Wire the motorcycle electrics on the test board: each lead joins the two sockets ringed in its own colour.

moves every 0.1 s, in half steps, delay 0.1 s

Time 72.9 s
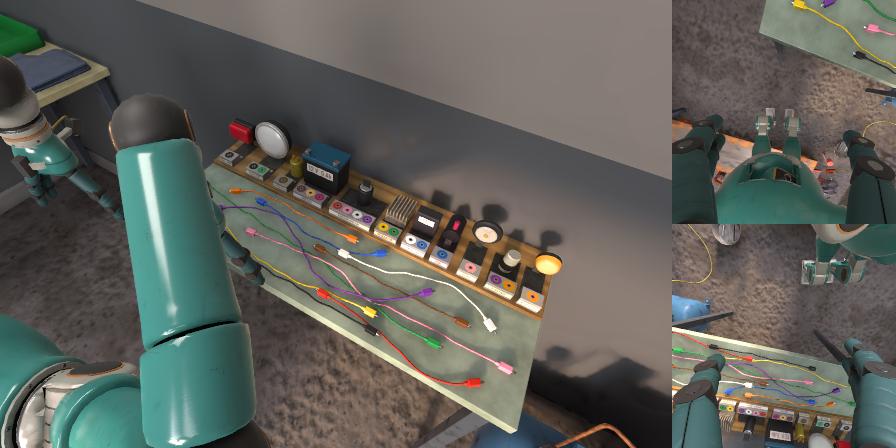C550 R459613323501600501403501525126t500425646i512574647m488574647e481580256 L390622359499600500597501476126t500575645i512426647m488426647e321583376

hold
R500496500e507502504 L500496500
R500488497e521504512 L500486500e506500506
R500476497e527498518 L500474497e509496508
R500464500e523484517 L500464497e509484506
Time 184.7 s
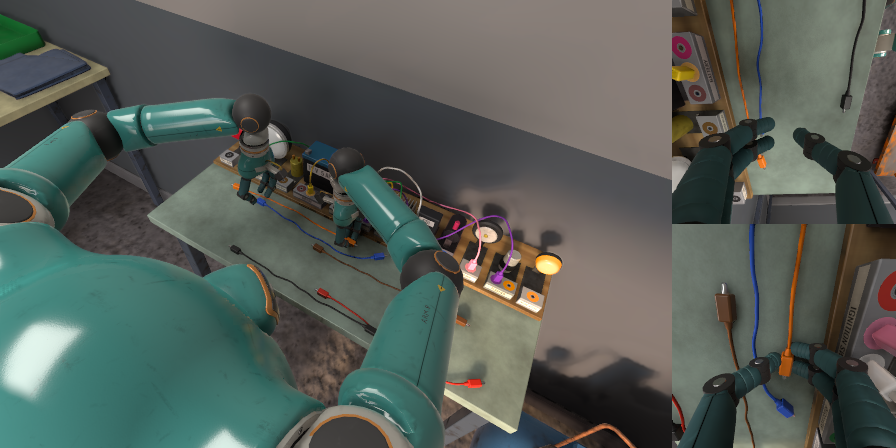C550 R515676385509599495543501590009t500489644i512515645m488515646e542615320 L459656401491599506441500419019t500519646i512482647m488482647e391608390

R505438480506504497500t500503499i500496499m500495499e532488484
R516428460515512496500e559492465
R530432440523518494500t500504499e587480445
R548450427527520495500e597482427
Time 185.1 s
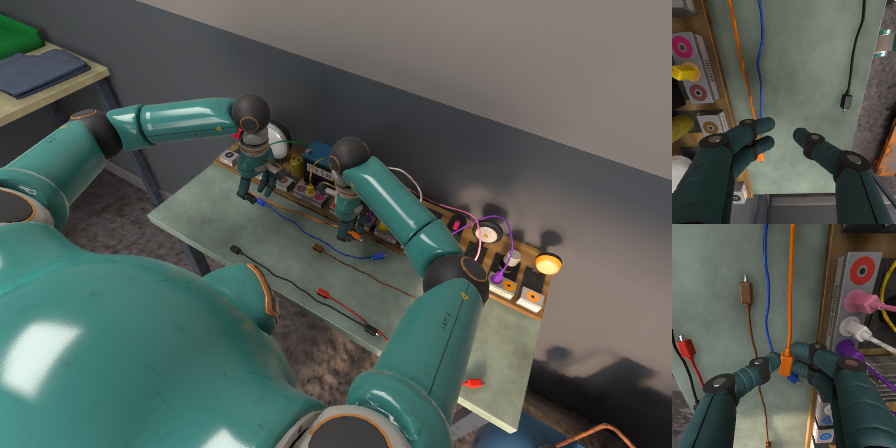C550 R518663379512599503548492587009t500489644i512515646m488515646e550613317 L459656401491599506441500419019t500519646i512482647m488482647e391608390

R561468417527522495500t500506498i500495499m500494498e595496408
R570484417528522497500t500507497i500494498m500493497e585508396
R574492421530522498500t500508497i500493498m500492497e575510386
R574496424530520498500t500506498i500494498m500493498e563506377
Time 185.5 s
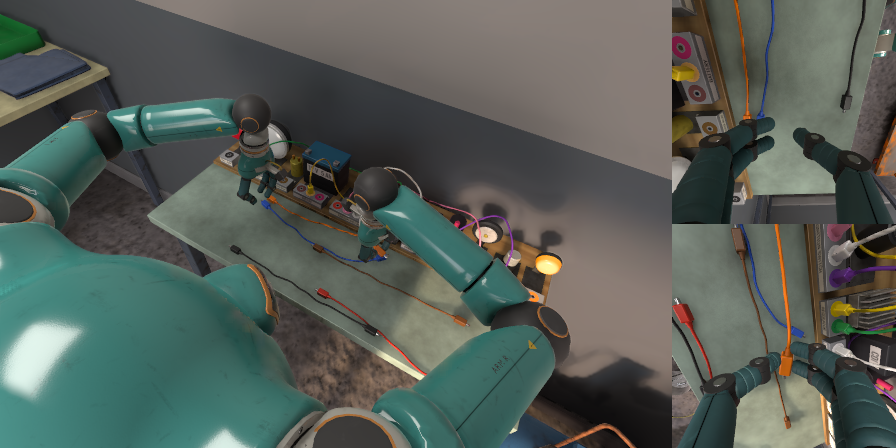C550 R532656362517596523561472574008t500489644i512515646m488514646e570611298 L459656401491599506441500419019t500519646i512482647m488482647e391608390

R574498424530520498500t500504499i500496499m500495499
R575498425530520501500t500505498m500494498
R577500424531520502500i500495499e533492348
R575498425531520502500e519482343
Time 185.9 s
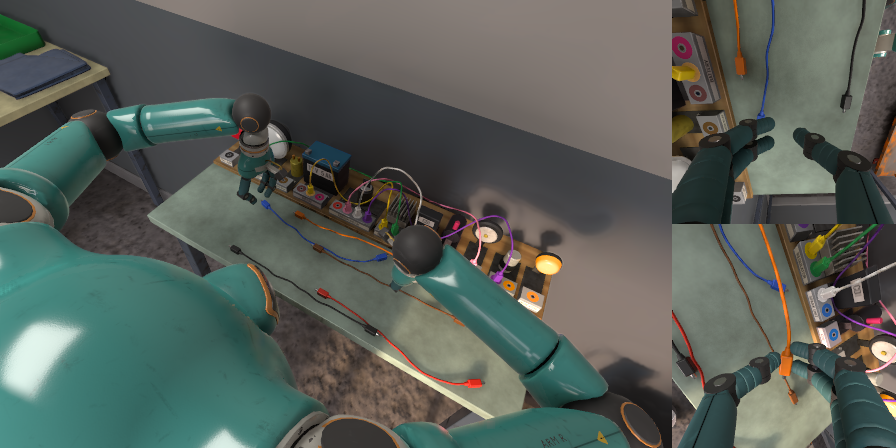C550 R548655346521589541571457556009t500489644i512515646m488514647e583611269 L459656401491599506441500419019t500519646i512482647m488482647e391608389

R575498425531520502500
R577496424533518504500
R574500424533516504500
R568498435530514504500
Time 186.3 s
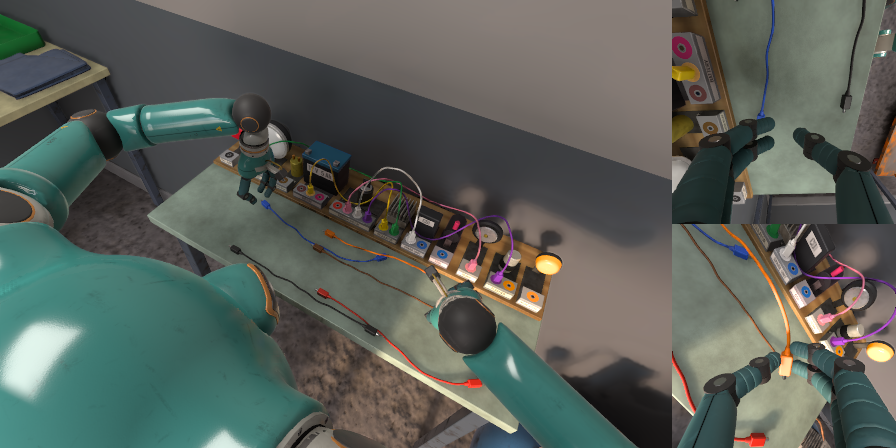C550 R565654330526577558579448533009t500489644i512515646m488514647e585602235 L459656401491599506441500419019t500519646i512482647m488482647e391608389

R560498447526512505500
R552502458523510505500
R544504475520508505500e477492449 Le501500501
R539504485517506505500e477544444
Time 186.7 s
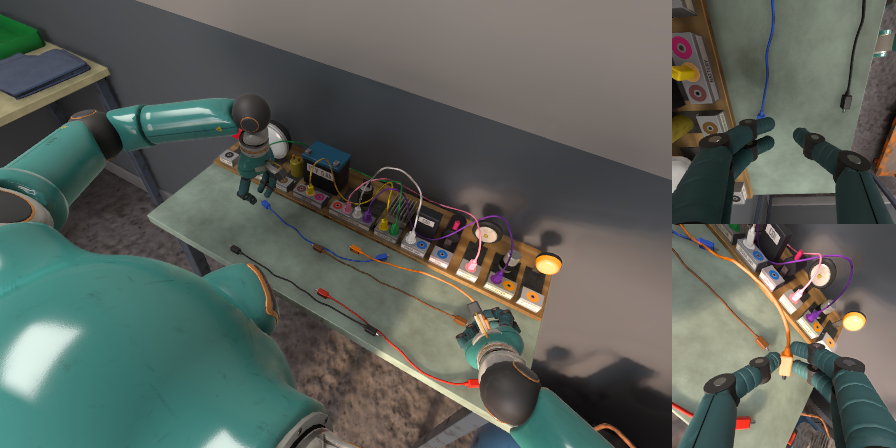C550 R577654320528566570583447517009t500489644i512514646m488514647e580582216 L459656401491599506441500419019t500519646i512482647m488482647e391608389

R542504488517508505500e474558447
R544502495518508504500e474560452
R548510513524510507500e474588469
R551508536531512508500e473614485
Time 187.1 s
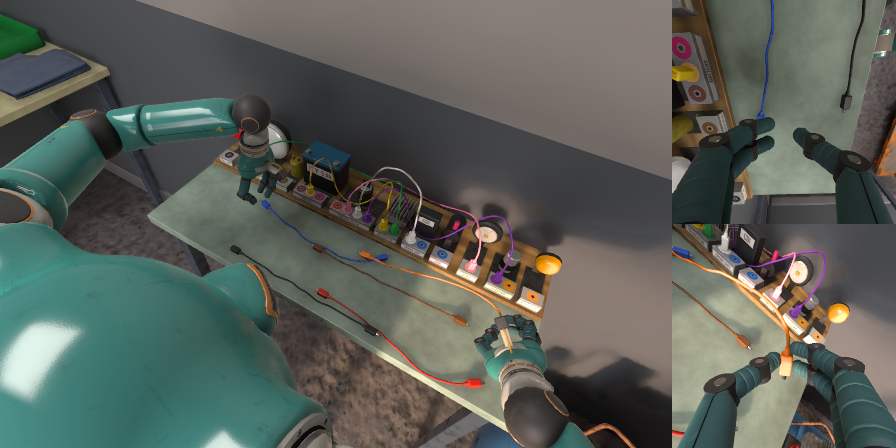C550 R586655319529557577586449505009t500489644i512514646m488514647e574592206 L459656401491599506441499419019t500519646i512482647m488482647e391607389

R546508550534510511500e470626505
R540514559536510512500e468630524
R535514565536508512500t500507498i500494498m500493498e465626541
R532516567536508512500t500508497m500492497e461618551
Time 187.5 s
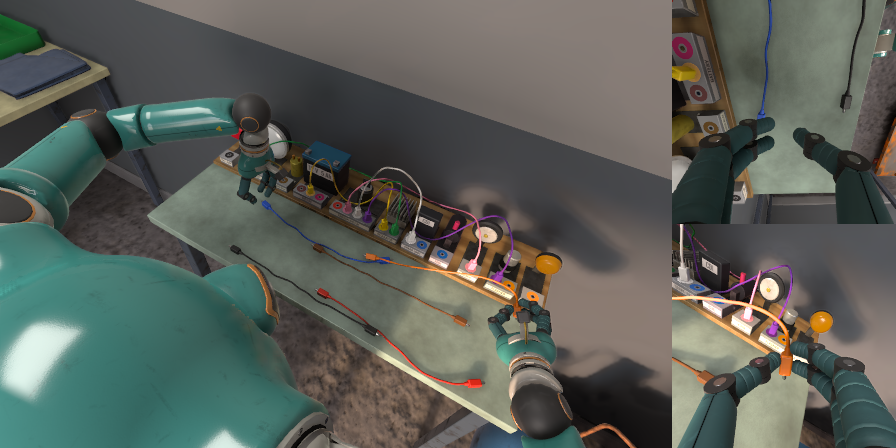C550 R596656331532539587590458486008t500489644i512514646m488514647e568618206 L459656401491599506441500419019t500519646i512482647m488482647e391607390

R532514565536506512500t500509497i500493497m500491497e461606560
R528516560534504514500i500492497e463588564
R521518551533504512500t500507497i500494497m500492497
R515510542531504511500t500506497i500494498
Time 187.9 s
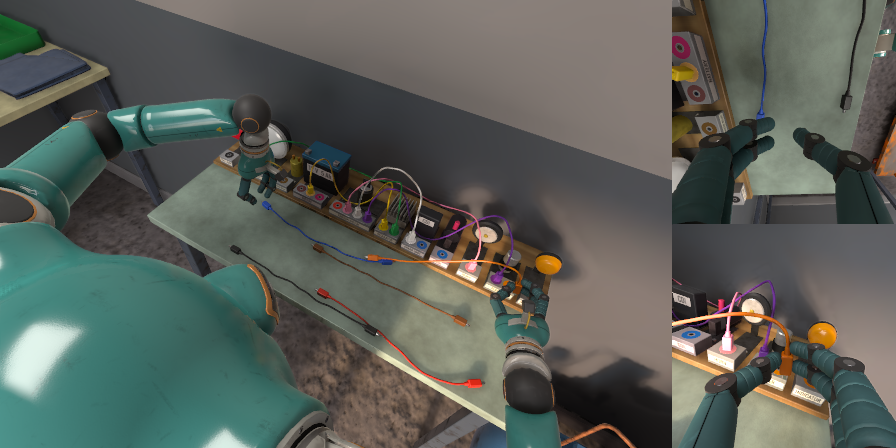C550 R602659345532519593593472474008t500489645i512514646m488515647e561640219 L459656401491599506441500419019t500519646i512482647m488482647e391608390

R510512527520502508500t500506498m500493498
R507504515510502504500
Ri500495498
R500502500
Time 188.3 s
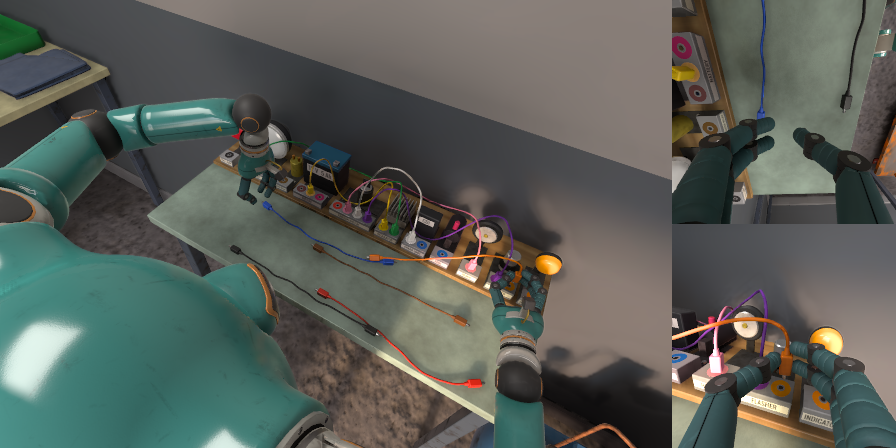C550 R604660351533508594593481469008t500489645i512514646m488515647e557647227 L459656401491599506441500419019t500519646i512482647m488482647e391608389

R500500500500500500500
hold
R500500500
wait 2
R500504500499500504500
R500508500499500507500
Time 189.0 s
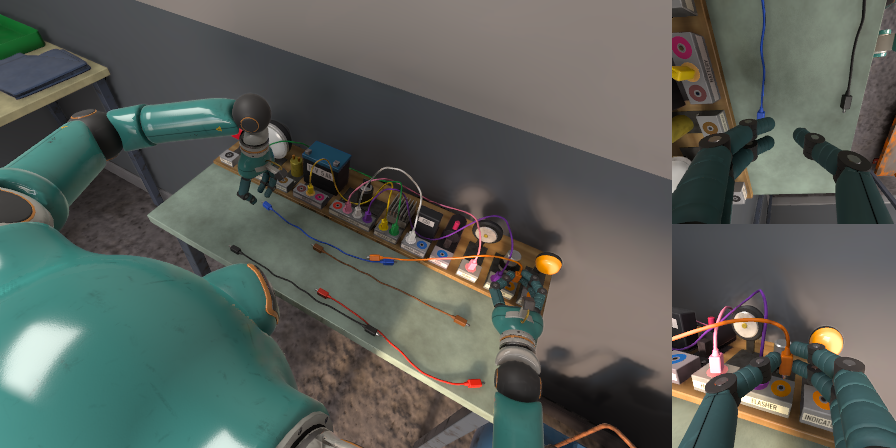C550 R604660351533508594593481469008t500489645i512514646m488515647e557647227 L459656401491599506441500419019t500519646i512482647m488482647e391608389

R500510500499500507500
R500514500500500506500
R500518500
R500522500
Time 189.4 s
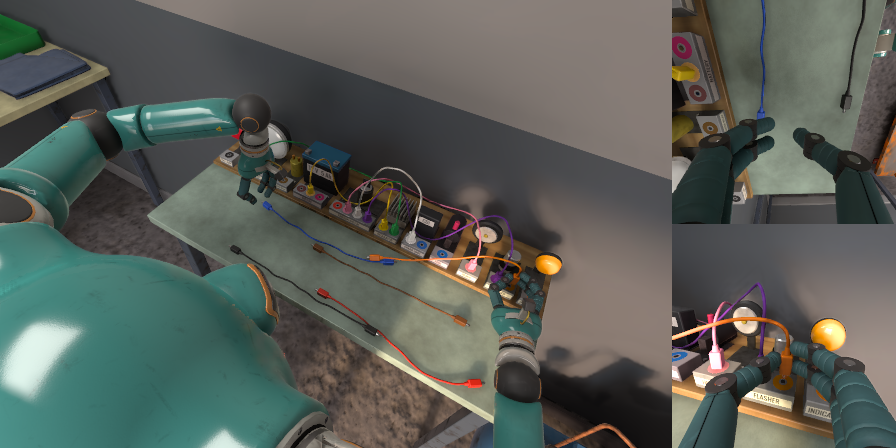C550 R604664351532510594594485469008t500489645i512514646m488515647e557647227 L459656401491599506441500419019t500519646i512482647m488482647e391608389

R500518500
R500516500
Rt500507497i500493498m500491497
Rt500508496i500492497m500490496
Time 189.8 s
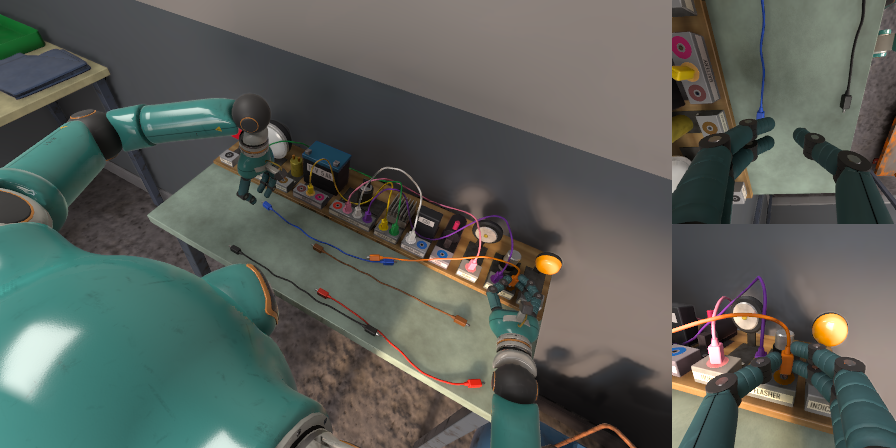C550 R604665351532509594594485469008t500490645i512515646m488515647e557647228 L459656401491599506441500419019t500519646i512482647m488482647e391608389

Rt500509496i500491497
R501512499
R501514499t500511495i500489496m500488495
R501524499496500501500t500518491i500484494m500482493
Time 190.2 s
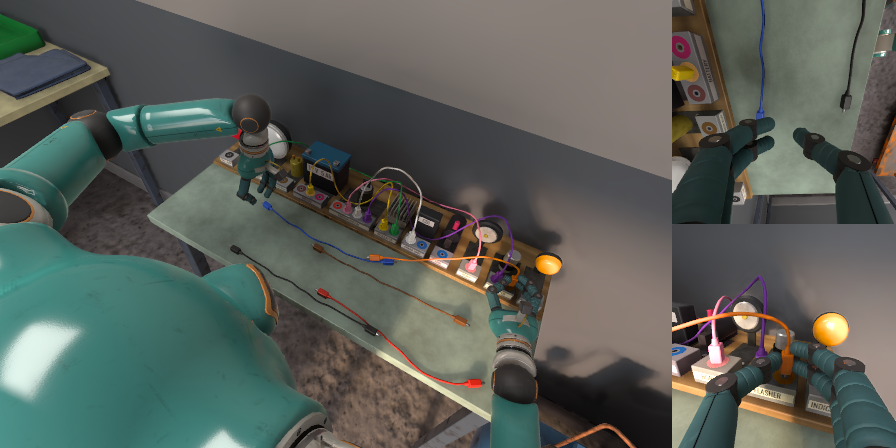C550 R604665351532509594594485470007t500490644i512515646m488515647e557648228 L459656401491599506441500419019t500519646i512482647m488482647e391608389

R501536499493500502500t500521489i500481492m500480491
R503538497
R503536497492502503500t500520489
R504528499489502506500
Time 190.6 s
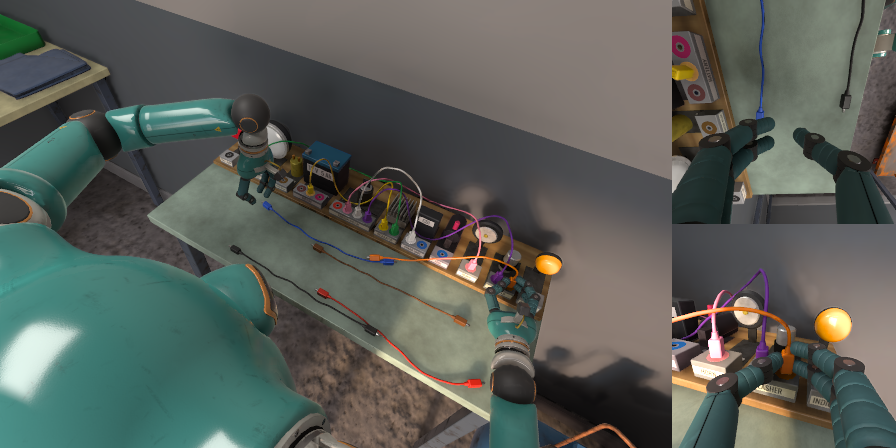C550 R604667351532509594594485470006t500491644i512514646m488515647e558647229 L459656401491599506441500419019t500519646i512482647m488482647e391608389

R503528500485502507500
R503530497497502503500
R503532494510502498500e492508503
R503530494503502500500e497504500
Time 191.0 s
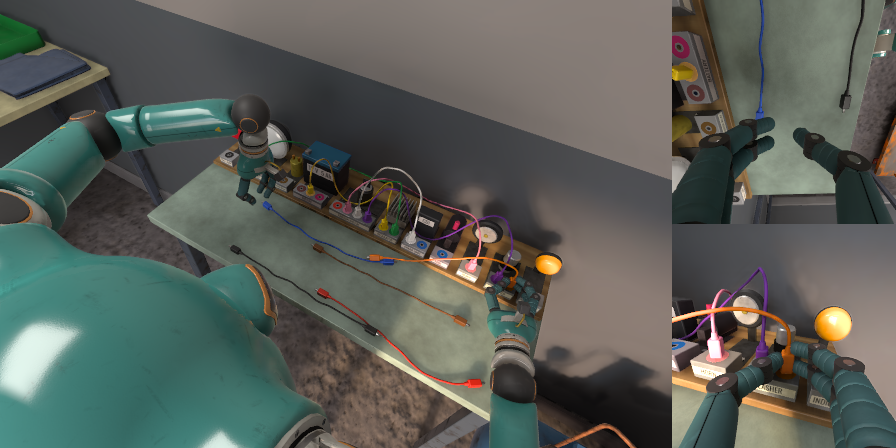C550 R604667351532509594594485470006t500492644i512514646m488515647e557648228 L459656401491599506441500419019t500519646i512482647m488482647e391608389

R504528499489502503500
R504528499487500504500
hold
hold
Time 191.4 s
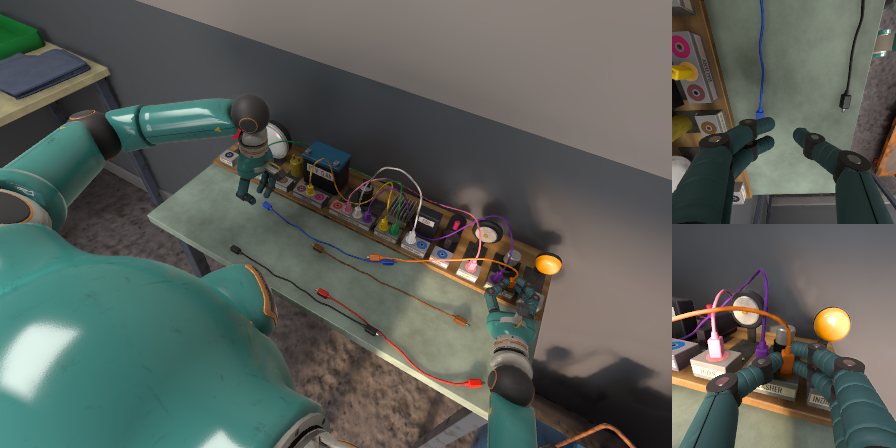C550 R604667351532509594594485469006t500491644i512514646m488515647e557648228 L459656401491599506441500419019t500519646i512482647m488482647e391608390

hold
R501518499t500518491i500483493m500482492
R501508499t500516492i500484494m500483493
R500504500t500511495i500488496m500487495
R500502500t500500499i500496499m500495498
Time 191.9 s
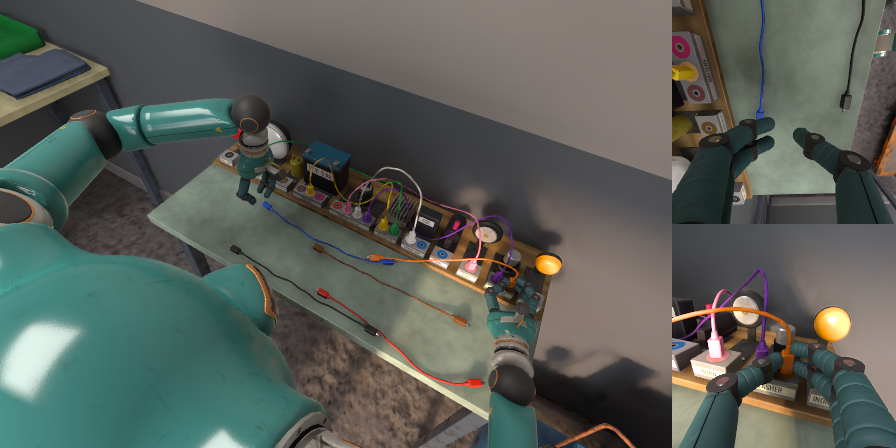C550 R604667351532511594594485470006t500491644i512514646m488515647e556648228 L459656401491599506441500419019t500519646i512482647m488482647e391608390

R499502496t500493501i500501500m500500499
R494500489t500492501i500502500m500501499
R487496470t500492501
R480488455499500501500t500494501
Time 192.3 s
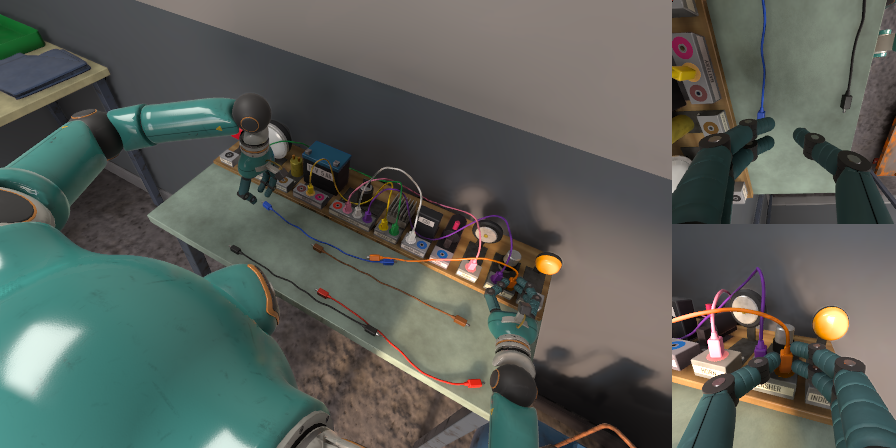C550 R604667350532512594594485470012t500487644i512515646m488516647e556649227 L459656401491599506441500419019t500519646i512482647m488482647e391608390

R475482451497500506500t500498501e481490448
R467482457495500514500t500499500i500502500m500502500
R456480468490502524500
R445480480486504531500
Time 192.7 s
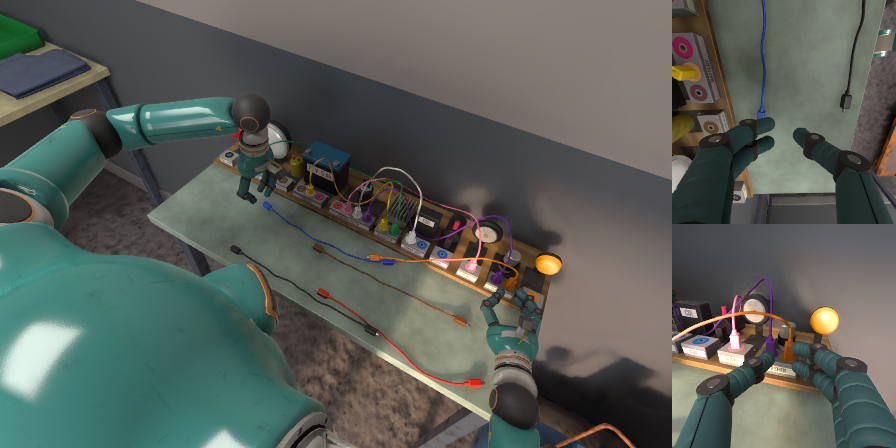C550 R598663340532516593595489470018t500481646i512517646m488516646e551647217 L459655401491599506441500419019t500519646i512482647m488482647e391607390

R438478490484504534500
R435480495484506534500
R438484504482508536500
R444490512482508536500
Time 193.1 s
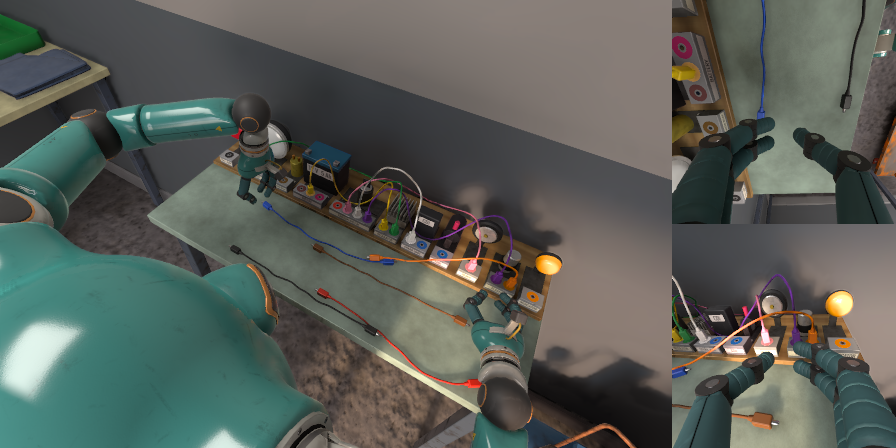C550 R584658337529536589593511465020t500481645i512518647m488518646e540656218 L459656401491599506441500419019t500519646i512482647m488482647e391608390

R449496521482510533500
R454500528482510533500
R455498529479512533500
R455500529479514533500
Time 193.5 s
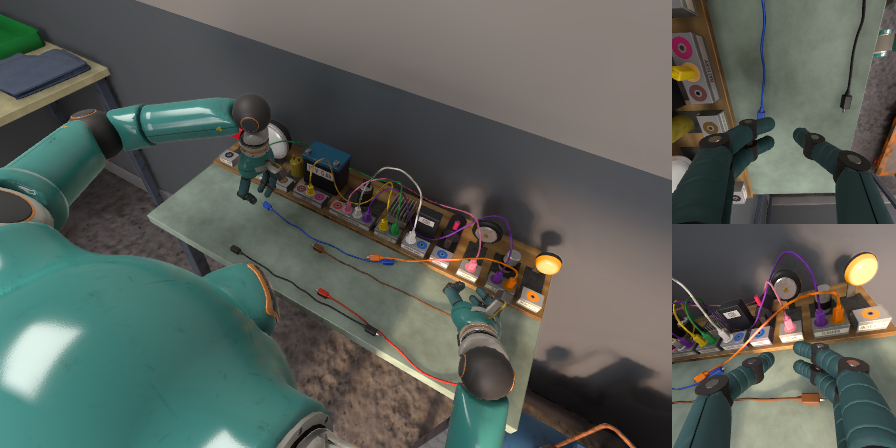C550 R574657340526552582586527456020t500481645i512518647m488518646e539659228 L459656401491599506441500419019t500519646i512482647m488482647e391608390

R454500530481514531500
R454500530479516530500
R457500530478518529500
R455500532479518530500e514492583
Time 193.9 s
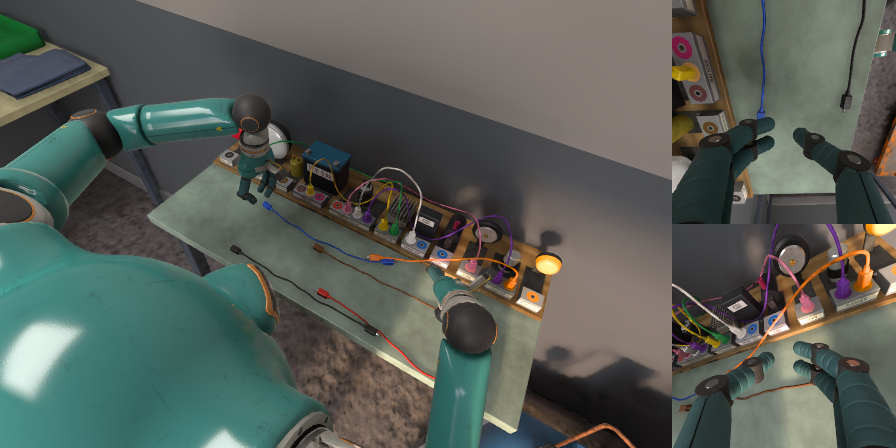C550 R564657346520568570572538442020t500481645i512518647m488518646e541661246 L459656401491599506441500419019t500519646i512482647m488482647e391608390

R454500530479518527500e528480572
R455500529478520526500e538472567
R457500530478520526500e538466567
R457500530478522526500e531466569
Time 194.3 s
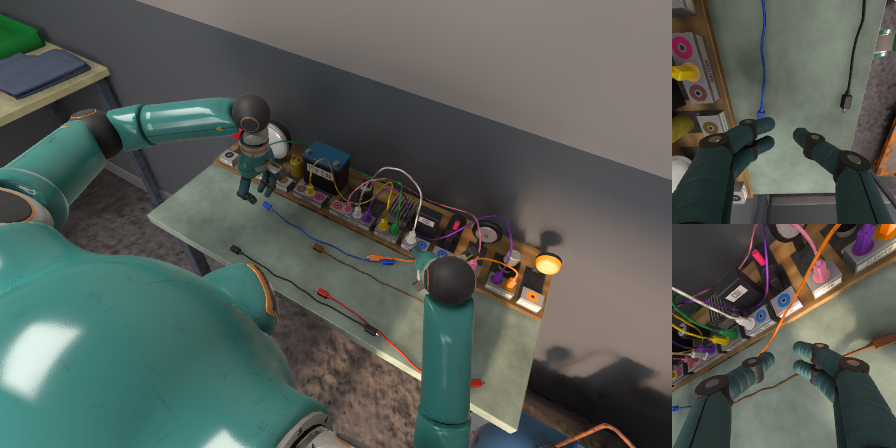C550 R553657353513583554552541425020t500481645i512518647m488518646e548656266 L459656401491599506441500419019t500519646i512482647m488482647e391608389

R457498530476522524500e525464569
R455500529478522523500e519462566
R455498529476524522500e515462565
R458502529476526522500e509462565
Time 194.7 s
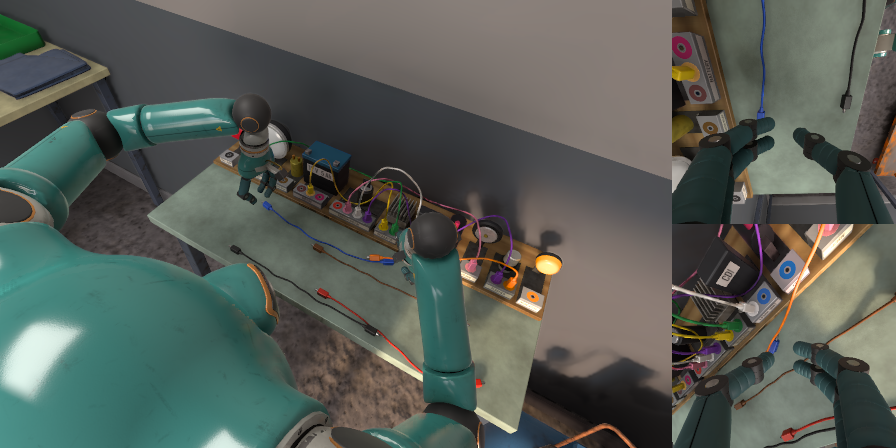C550 R545657359507591540534535413020t500481645i512518647m488518646e552650277 L459656401491599506441500419019t500519646i512482647m488482647e391607389

R457508533475526520500e505462564
R459514536476524519500e501462559
R465524539475524517500e498462554
R471534539475526514500e496462550
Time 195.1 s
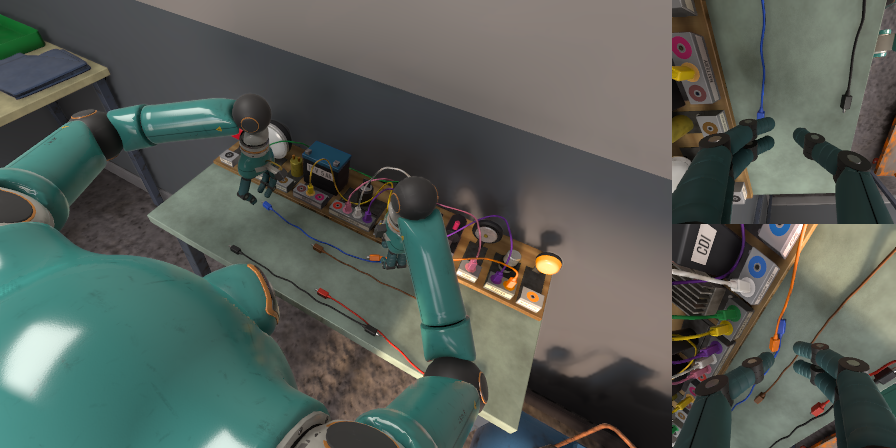C550 R535659365499598522513522403020t500481645i512518647m488518646e553641291 L459656401491599506441500419019t500519646i512482647m488482647e391608390

R481538534476526513500e494466544
R489534526478524512500e493472535
R496524516483516509500e498478525
R500514508493508504500e502486513
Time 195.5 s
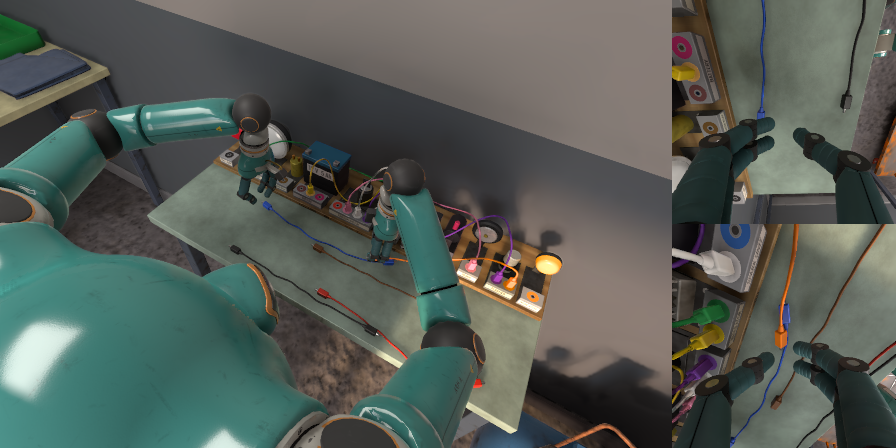C550 R531667372492600504493503400020t500481645i512518647m488518646e552634301 L459656401491599506441500419019t500519646i512482647m488482647e391608389

R503506503499504501500e503494503
hold
R500502500
hold
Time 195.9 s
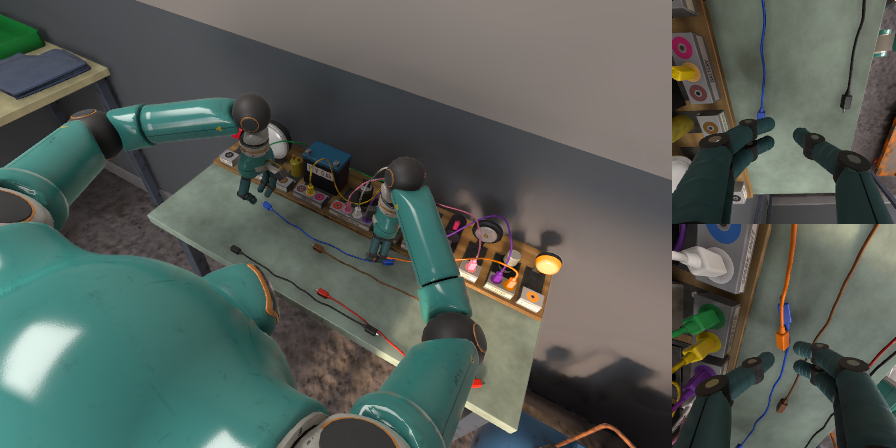C550 R531668373490599500488499401020t500481645i512518647m488518646e552632303 L459656401491599506441500419019t500519646i512482647m488482647e391608389

hold
R506504500499500496500t500496500i500503500m500504500
R508508500498500490500e509488503
R511514500498500484500t500497500i500503500e513486501
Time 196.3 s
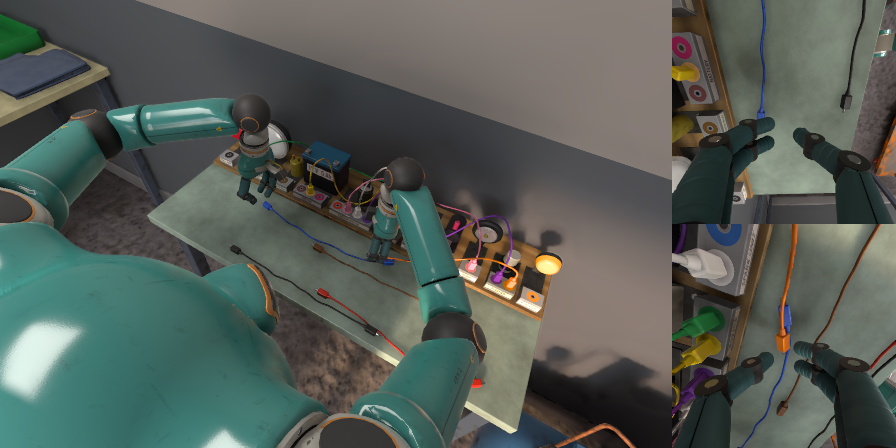C550 R531669373492600500488499401023t500479645i512519647m488519646e552632303 L459656401491599506441500419019t500519646i512482647m488482647e391608389

R514520500500500483500e510488501
R508524500500500489500e506494500
R506522500e506496497
R501520499e506496497
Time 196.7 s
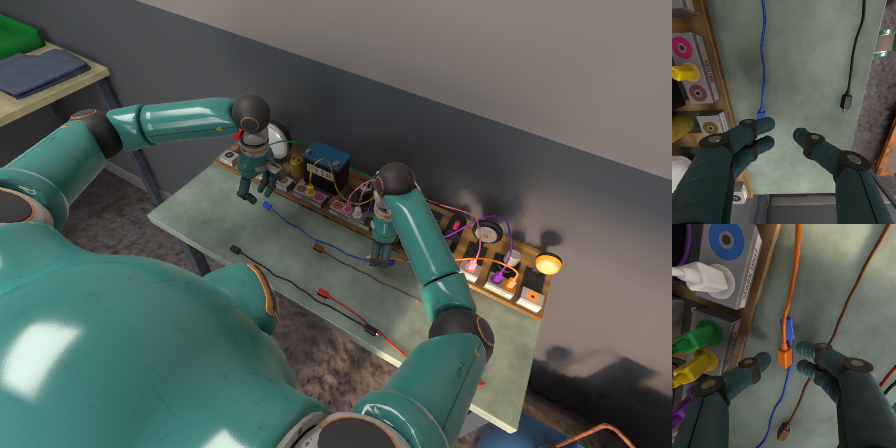C550 R534674373502600500488500401027t500477645i512521647m488522647e554629303 L459656401491599506441500419019t500519646i512482647m488482647e391608389

R500514500e507496498
R500506500e504496501
hold
hold
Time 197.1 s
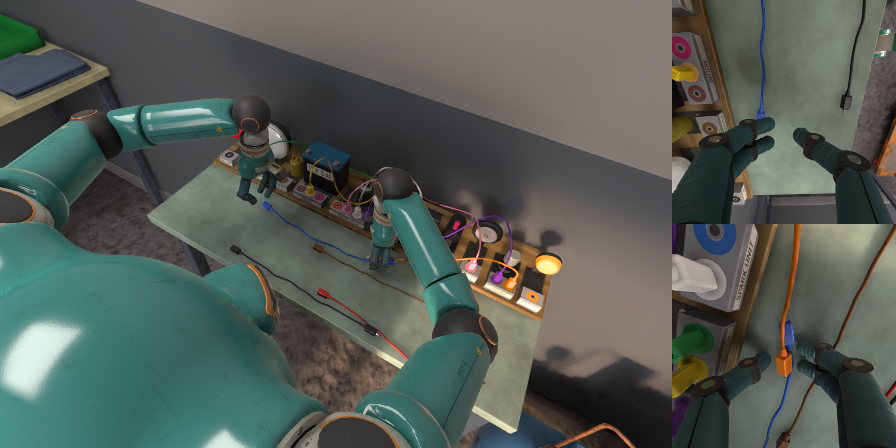C550 R534676373502600499489500401027t500477645i512521647m488522647e555629303 L459656401491599506441500419019t500519646i512482647m488482647e391608390

hold
R500502500
hold
Rt500504500i500497500m500496500
Rt500503499i500497499m500497499
R500502500t500502500i500497500m500497500
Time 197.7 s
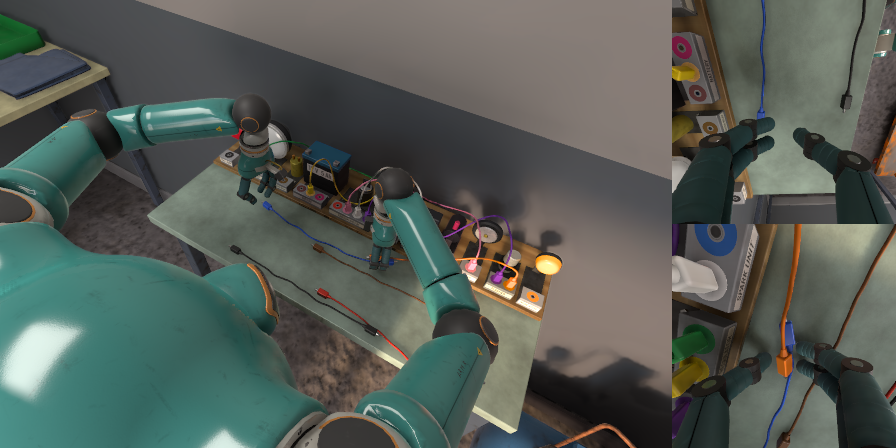C550 R534676373501600500489500401024t500479645i512520647m488520647e555629302 L459656401491599506441500419019t500519646i512482647m488482647e391608389

Rt500501500i500499500m500499500
Rt500506498i500495499m500495499
Rt500500501i500499500m500499500
Rt500505499i500496499m500496499
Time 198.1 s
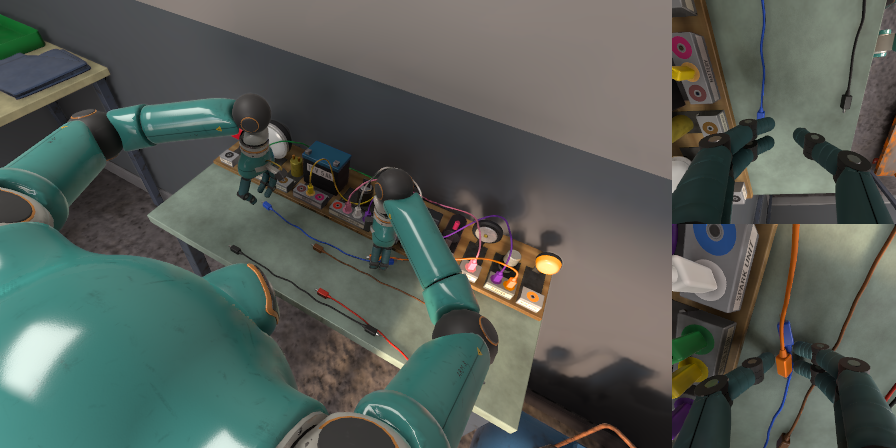C550 R534676373501600500489500401017t500483644i512517646m488517646e555629302 L459656401491599506441500419019t500519646i512482647m488482647e391608389

Rt500510497i500492498m500492498
Rt500514494i500489496m500489496
Rt500510496i500491497m500491497
Rt500509496i500492497m500491497
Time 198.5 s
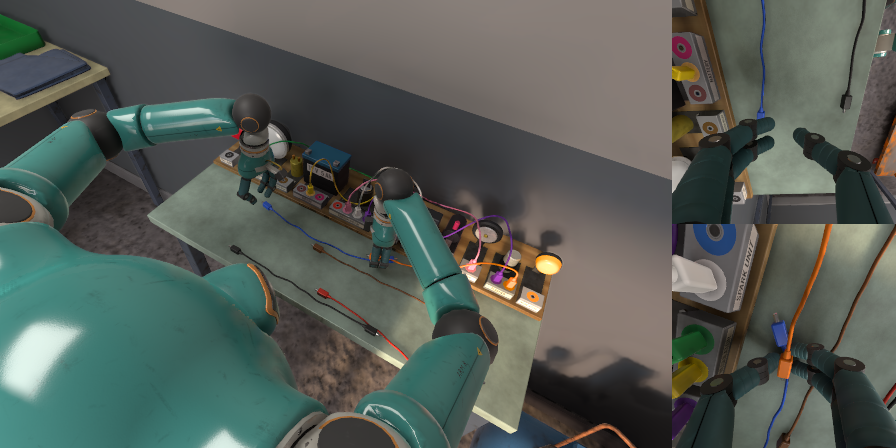C550 R534676373501600500489500401008t500488643i512512645m488513645e555629302 L459656401491599506441500419019t500519646i512482647m488482647e391608389

hold
Rt500505499i500496499m500494499
hold
Rm500494498
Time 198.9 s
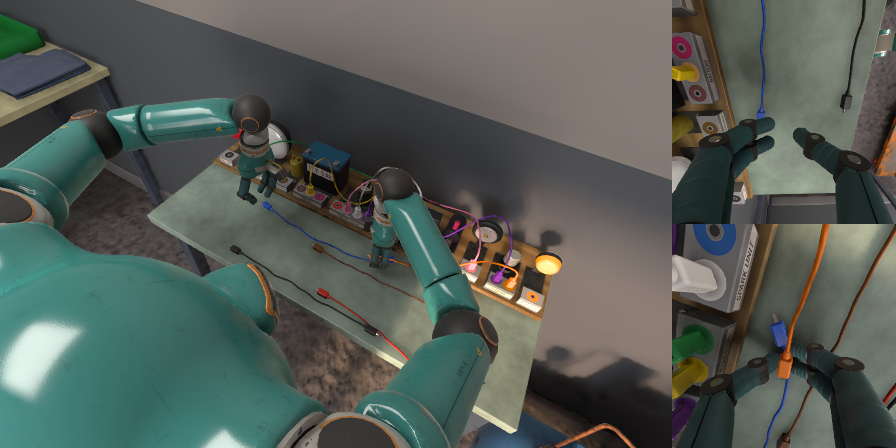C550 R534676373501600500489500401008t500488643i512512645m488513646e555629302 L459656401491599506441500419019t500519646i512482647m488482647e391608389

Rt500506498i500494499m500493498
R500498500
R500490500 L501500499
R500480500e510482504 L506500497e503490503
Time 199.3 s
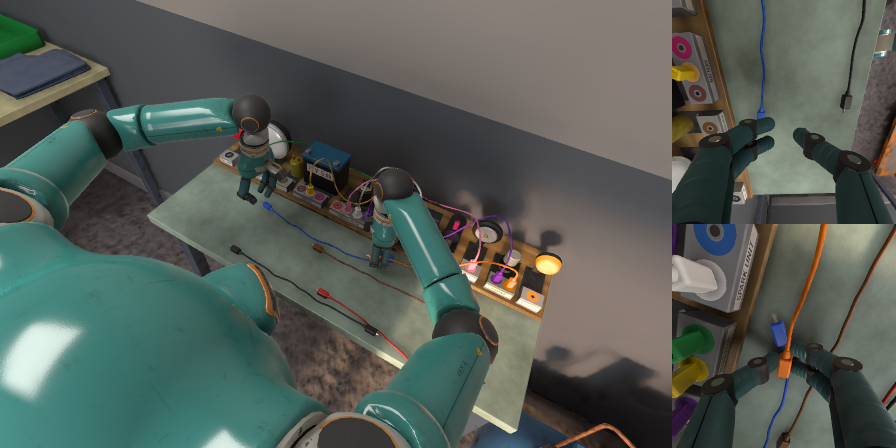C550 R534676373501600500489500401008t500488644i512512646m488513646e555629302 L459656401491599506441500419019t500519646i512482647m488482647e391608389

R503460494501498499500t500508497m500493497e527464501 L511500494e509484506
R505440486506494497500e545448494 L515500493e511486505
R519432469511488494500e563440472 L521502487e517490505
R535432453515480490500t500508497i500493497m500492497e570448448 L524500484e520490505
